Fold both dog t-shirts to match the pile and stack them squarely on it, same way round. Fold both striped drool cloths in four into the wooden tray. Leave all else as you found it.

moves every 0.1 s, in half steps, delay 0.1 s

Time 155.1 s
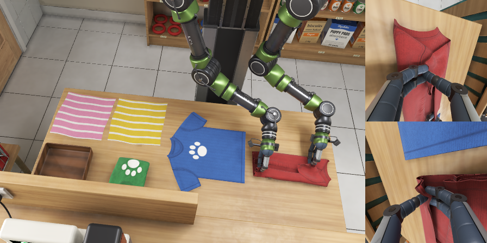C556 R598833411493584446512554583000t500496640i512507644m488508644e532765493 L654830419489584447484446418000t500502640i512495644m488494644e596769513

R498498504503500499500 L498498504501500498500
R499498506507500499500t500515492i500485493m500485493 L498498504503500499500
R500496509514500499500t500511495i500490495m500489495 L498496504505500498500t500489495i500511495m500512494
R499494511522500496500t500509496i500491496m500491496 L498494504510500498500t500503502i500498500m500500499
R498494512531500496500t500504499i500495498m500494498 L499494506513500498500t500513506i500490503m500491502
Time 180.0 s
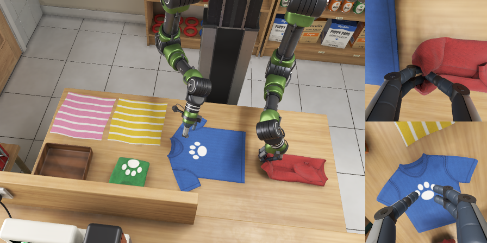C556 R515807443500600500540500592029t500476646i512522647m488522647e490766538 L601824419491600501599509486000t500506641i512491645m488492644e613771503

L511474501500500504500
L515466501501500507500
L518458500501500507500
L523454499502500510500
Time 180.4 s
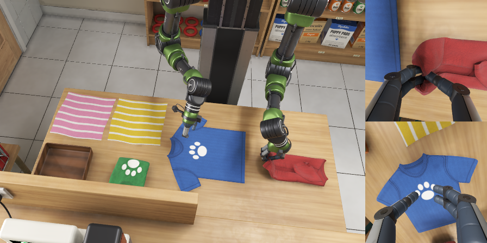C556 R515807443500600500540500592029t500476646i512522647m488522647e490766538 L603820419488599501598512486000t500506641i512491645m488492644e613771504

L523452499502500510500
L526454498502500510500
L528454499502500510500
L528460499502500510500
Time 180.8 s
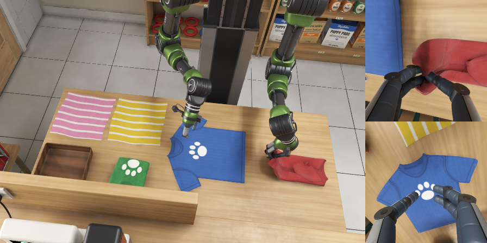C556 R515807443500600500540500592029t500476646i512522647m488522647e490766538 L607813418483599502598517486000t500506641i512491645m488492644e613771503

L530466498502500510500m500517492
L533472497501500512500
L536476496502500513500
L540480496502500513500
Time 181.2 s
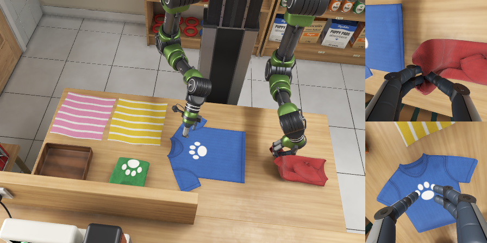C556 R515807443500600500540500592029t500476646i512522647m488522647e490766538 L611808418478597503596523487000t500506641i512491645m488492644e612771502

L548480496502500513500
L552482496502500513500
L556484496501500514500
L559486495501500514500
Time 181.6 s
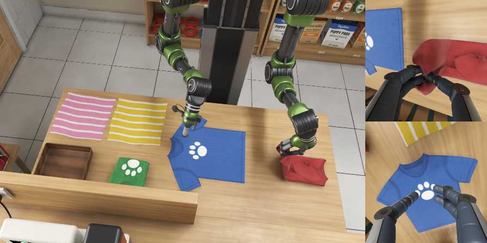C556 R515807443500600500540500592029t500476646i512522647m488522647e490766538 L618805417471595504595530487000t500506641i512491645m488492644e612771500

L560486493501500514500
L557486494501500512500
L555488495501500512500
L550490495502500510500
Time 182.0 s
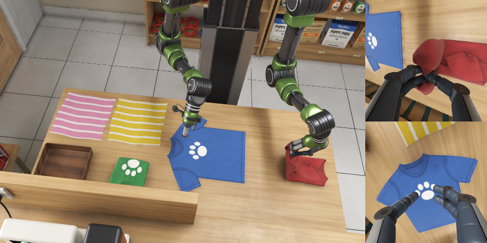C556 R515807443500600500540500592029t500476646i512522647m488522647e490766538 L627803416463593505592537487000t500506641i512491645m488492644e613771496

L543492496502500510500
L533492497
L523494499500500504500
hold
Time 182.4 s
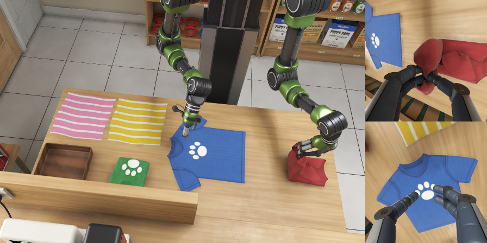C556 R516807443500600500540500592029t500476646i512522647m488522647e490766538 L633802415459591506590542488000t500506641i512491645m488492644e615771492

hold
hold
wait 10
L505500503501500503500
L511502501
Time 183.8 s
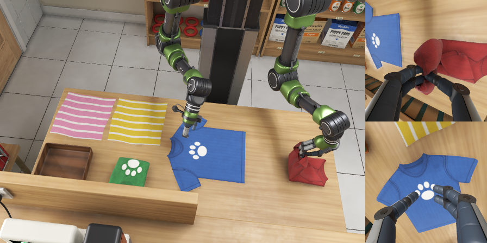C556 R515807443500600500540500592029t500476646i512522647m488522647e490766538 L634802415458591506590542488000t500506641i512491645m488492644e616771491

L522506498500500504500
L531508496502500505500
L541512495501500507500
L550516495502500510500
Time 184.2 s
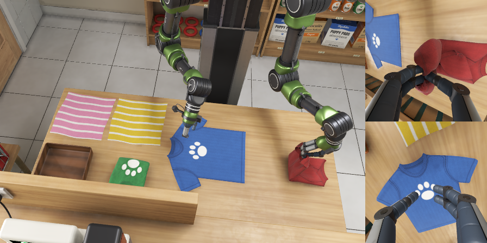C556 R515807443500600500540500592029t500476646i512522647m488522647e490766538 L637803414456590506589544488000t500506641i512491645m488492644e616771490

L555520495501500512500
L559522495501500512500
L557522494501500512500
L556524496501500512500
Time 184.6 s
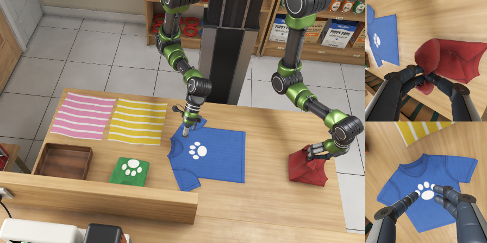C556 R516807443500600500540500592029t500476646i512522647m488522647e490766538 L645805413451587507586549488000t500506641i512491645m488492644e620770486

L551524493502500510500
L545524496502500510500
L539526495502500510500
L533528497500500509500
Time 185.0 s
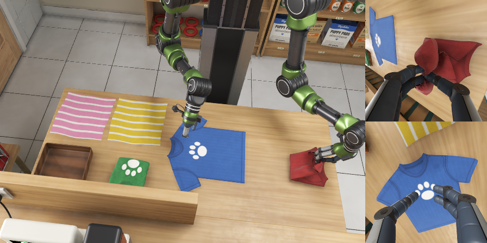C556 R516807443500600500540500592029t500476646i512522647m488522647e490766538 L653809412446584508583555489000t500505641i512491645m488492644e624769482

L530532498500500509500
L528536499500500509500
L528538499502500510500
L526542498503500508500
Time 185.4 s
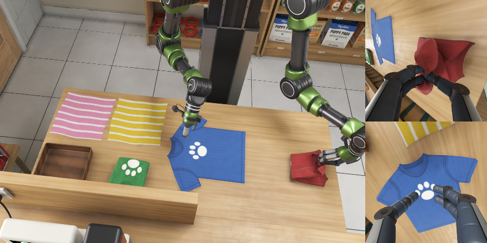C556 R516807443500600500540500592029t500476646i512522647m488522647e490766538 L658814411442581508580559489000t500505641i512491645m488492644e627768480

L526542498503500508500
L523542499501500507500
L522542498501500507500
L521540500501498507500
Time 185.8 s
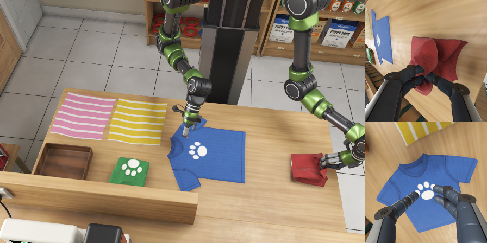C556 R516807443500600500540500592029t500476646i512522647m488522647e490766538 L662821411438578509577563489000t500505641i512491645m488492644e631766476

L516534499499500506500
L513530500499500506500
L509522500
L509516500
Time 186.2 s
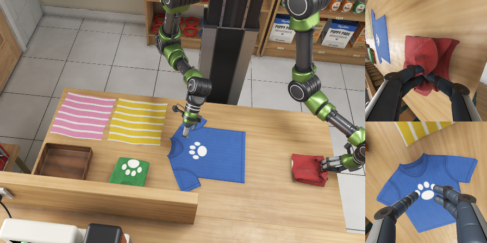C556 R516807443500600500540500592029t500476646i512522647m488522647e490766538 L664827411434575509574566490000t500505641i512491645m488492644e634765474

L504508502
hold
hold
hold
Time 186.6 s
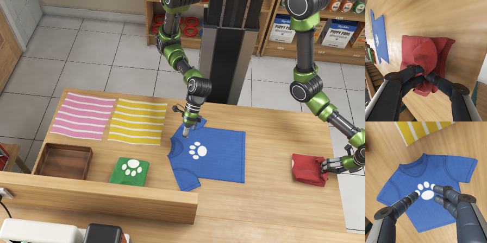C556 R516807443500600500540500592029t500476646i512522647m488522647e490766538 L666829410434574509574567490000t500505641i512491645m488492644e635764473

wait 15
L499498502501500498500
L502498501500500496500t500483491i500517492m500516493
L502498501499500493500t500485493i500515493m500514494
L504498500498500487500t500486493i500514493m500513494
L506498501498500483500t500491496i500510495m500509496
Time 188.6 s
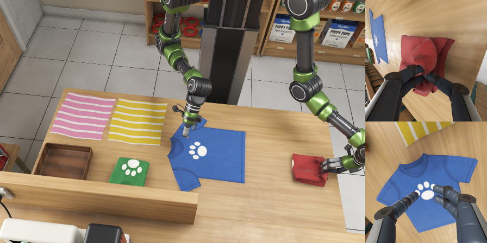C556 R516807443500600500540500592029t500476646i512522647m488522647e490766538 L666829410435576509575566490000t500505641i512491645m488492645e635764474

L506498501497500480500t500503502i500500499m500499500
L509498500496500478500t500512504i500492501m500491501
L509498500496500478500t500513504i500492502m500491502
L509498500497500476500t500515503i500489502m500488502
